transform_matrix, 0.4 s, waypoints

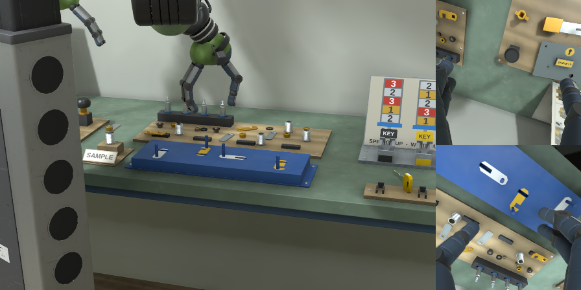R 292 -123 132, 0 0 -100, -89 46 0, 73, tips 0 -46 146, 12 44 147, -12 44 147. L 243 297 215, 8 -12 -99, -57 81 -15, 126, tips 0 75 145, 12 -74 147, -12 -74 147. Base. Camera -737 -1037 552, 70 62 -35, 65 -76 -1
right matrix: -0.461 -0.887 0.003 0.292 -0.887 0.461 -0.005 -0.123 0.003 -0.005 -1.000 0.132; gripper: 0.073; thumb: 0.000 -0.046 0.146; index: 0.012 0.044 0.147; middle: -0.012 0.044 0.147
left matrix: -0.821 -0.566 0.082 0.243 -0.572 0.812 -0.120 0.297 0.001 -0.145 -0.989 0.215; gripper: 0.126; thumb: 0.000 0.075 0.145; index: 0.012 -0.074 0.147; middle: -0.012 -0.074 0.147
base: 0.000 0.000 0.000

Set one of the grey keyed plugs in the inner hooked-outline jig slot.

right matrix: -0.460 -0.888 0.002 0.298 -0.888 0.460 -0.004 -0.119 0.003 -0.004 -1.000 0.135; gripper: 0.070; thumb: 0.000 -0.044 0.146; index: 0.012 0.041 0.147; middle: -0.012 0.041 0.147
left matrix: -0.821 -0.566 0.082 0.243 -0.572 0.812 -0.120 0.297 0.001 -0.145 -0.989 0.216
